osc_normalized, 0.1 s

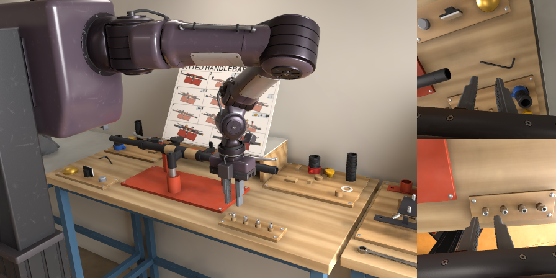R 313 -305 62, 0 0 -100, 0 -100 0, 23. L 464 341 143, -3 -1 -100, 39 92 -2, 27. Base. Camera -479 -784 545, 78 54 -32, 55 -83 -5

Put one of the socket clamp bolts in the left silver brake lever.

[0.000, 0.000, 0.000, 0.000, 0.000, 0.000, 0.59, 0.009, 0.012, -0.025, 0.002, 0.013, 0.245, 0.52, 0.000, 0.000, 0.000]
